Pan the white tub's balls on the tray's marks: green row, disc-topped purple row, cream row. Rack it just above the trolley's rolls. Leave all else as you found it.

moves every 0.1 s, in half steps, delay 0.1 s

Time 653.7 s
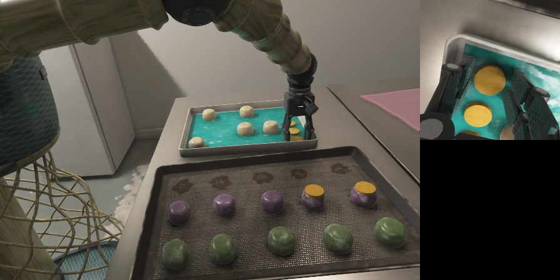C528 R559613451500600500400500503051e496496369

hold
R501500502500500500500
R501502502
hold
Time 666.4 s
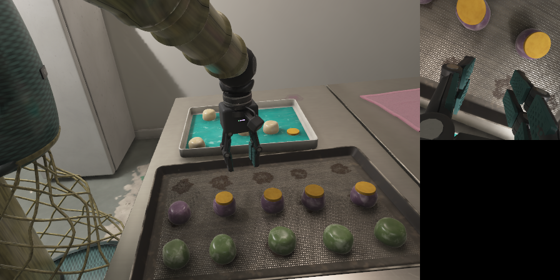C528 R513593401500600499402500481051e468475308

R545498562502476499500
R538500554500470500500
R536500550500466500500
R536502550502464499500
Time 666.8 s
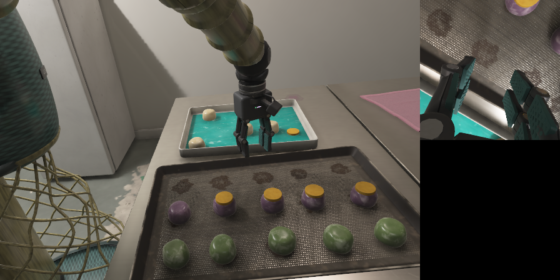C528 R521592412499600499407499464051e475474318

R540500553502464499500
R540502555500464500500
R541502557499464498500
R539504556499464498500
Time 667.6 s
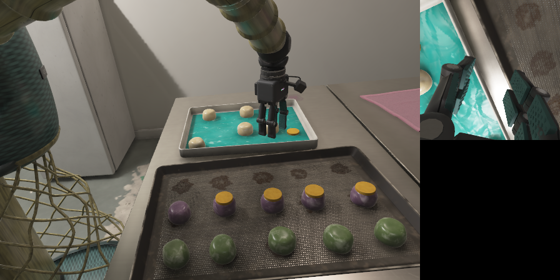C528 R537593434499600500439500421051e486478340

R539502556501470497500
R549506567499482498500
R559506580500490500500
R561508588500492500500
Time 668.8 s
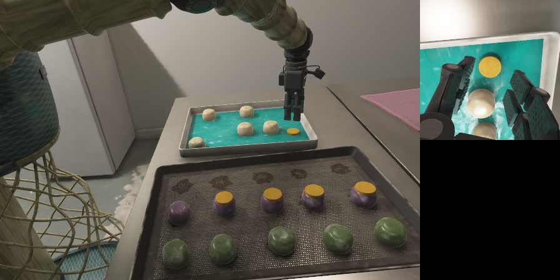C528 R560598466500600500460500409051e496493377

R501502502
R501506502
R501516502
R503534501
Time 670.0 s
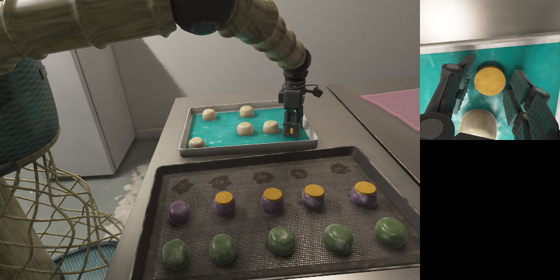C528 R560613466500600500460500409051e497502380

R501502502500500500485
hold
hold
hold
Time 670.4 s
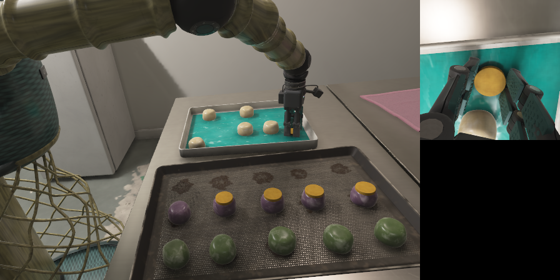C528 R560613466500600500460500409039e497502379

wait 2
R501490504
R501472502
R499446498
R491428493
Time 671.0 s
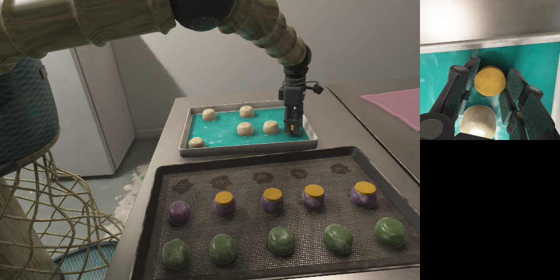C528 R560607466500600500459500409039e497498378

R471430475
R450446453
R435468437
R427486427
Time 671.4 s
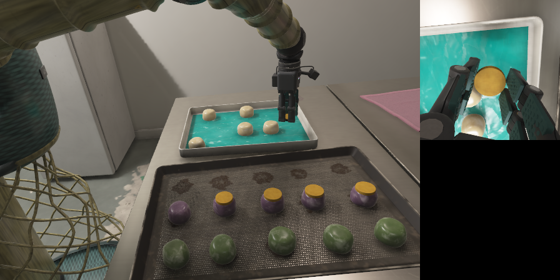C528 R550595456501600500460501409039e494486363

R424498424
R423500427
R423502427
R422502425
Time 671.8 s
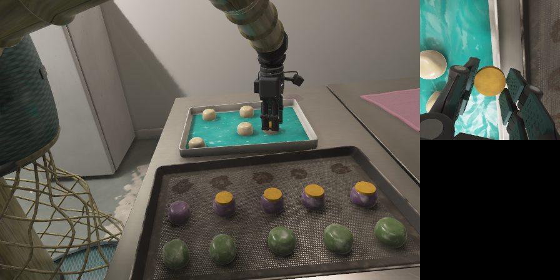C528 R534594440501600500460501409039e488481344

R424502424
R424502424
R422502425
R422504425
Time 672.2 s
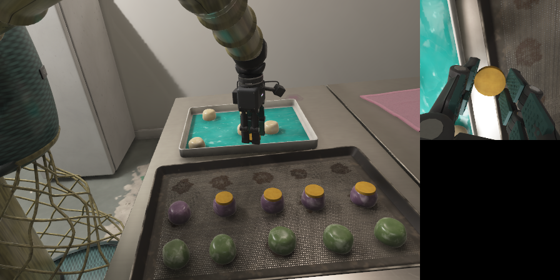C528 R519594425501600500460501409039e482478330

R423504427
R423504427
R422504425
R424504424
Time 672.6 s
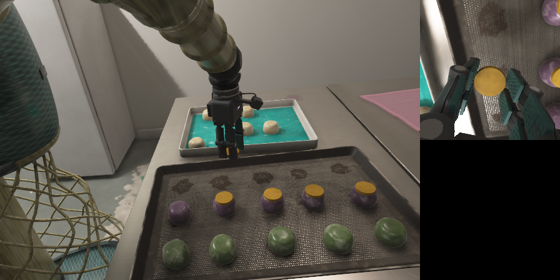C528 R501594407501600500460501409039e468479306

R424504424499500503500
R425506426
R423508427
R422510425
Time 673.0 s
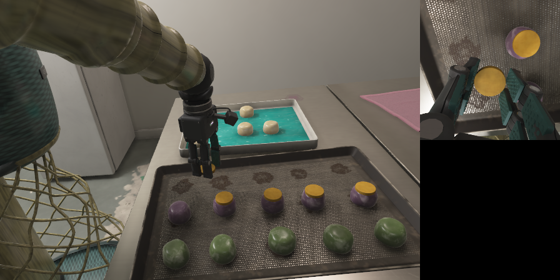C528 R484594390501600501460501409039e452485287

R425514428e400572407
R433524436
R456538459
R483548483
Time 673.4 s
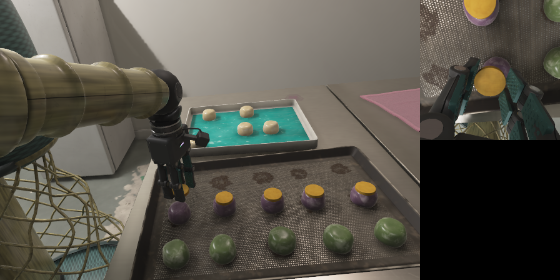C528 R471598378501600501459501409039e436497272

R497542497
R501528502
hold
R500504500
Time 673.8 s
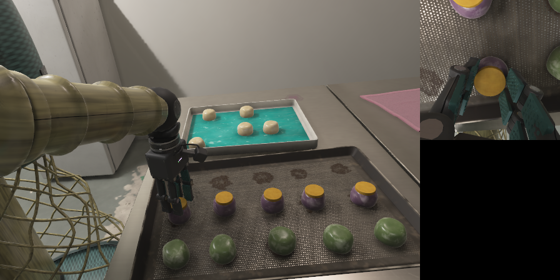C528 R470605376500600500460500409039e436499272

hold
hold
hold
hold
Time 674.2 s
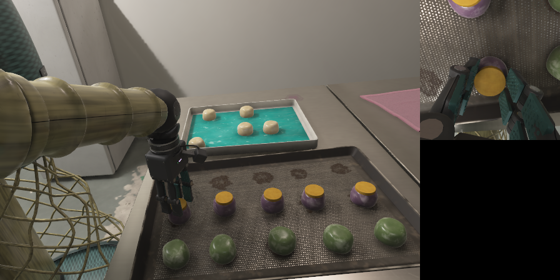C528 R470605376500600500460500409039e436499272

hold
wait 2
R501500502500500500512
hold
hold
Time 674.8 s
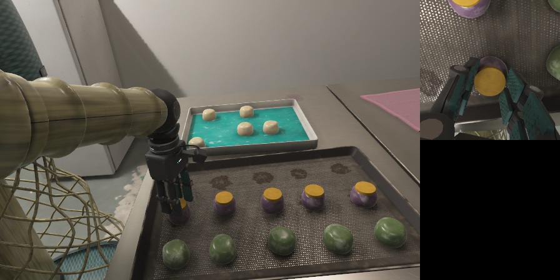C528 R470605376500600500460500409051e436499272

hold
R501494504
R501482504
R505462509
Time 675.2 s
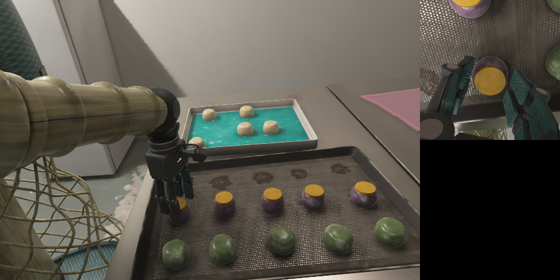C528 R470603376500600500460500409052e435499271

R513442517
R527444537
R546468559
R559490576
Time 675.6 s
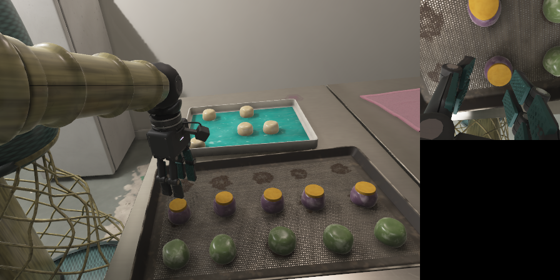C528 R475593383500600500460500409051e443490278

R564496585e596442594
R565496586e588456595
R566496588e579462596
R568498589502500499505e572472592
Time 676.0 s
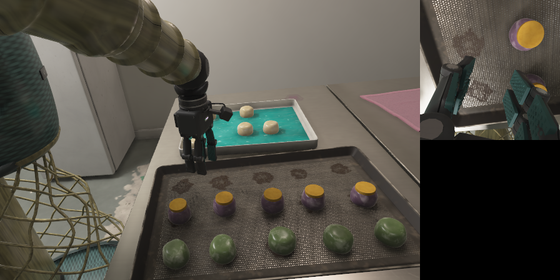C528 R489592401500600500460499409051e462479299

R568500589
R568500589502500499503
R568500589
R568502589
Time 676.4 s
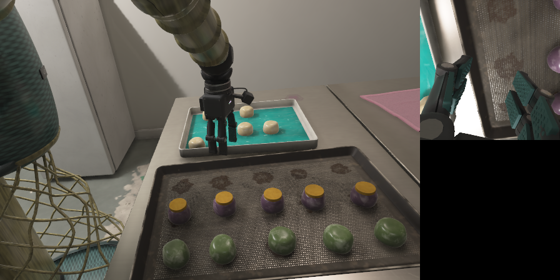C528 R503592421499600500460500409059e476475320

R568502588
R570502587499500498506
R570504587
R570504589
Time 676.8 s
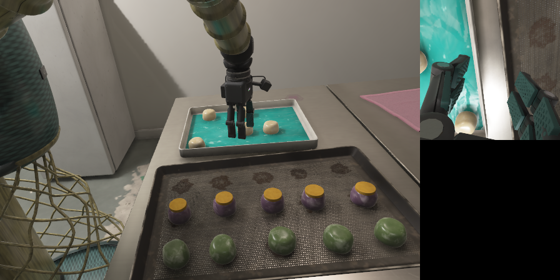C528 R517592440499600499460499409065e486475341

R568506588
R568506588
R570506587
R569508585
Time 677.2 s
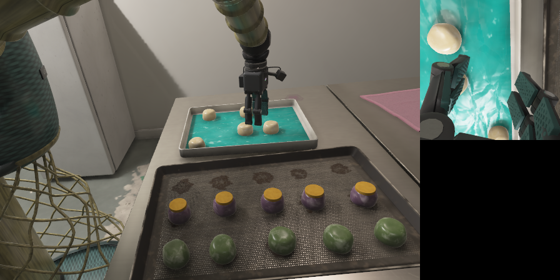C528 R531592459499600499460499408065e492480361

R562512579
R552518564
R532522539
R516522515
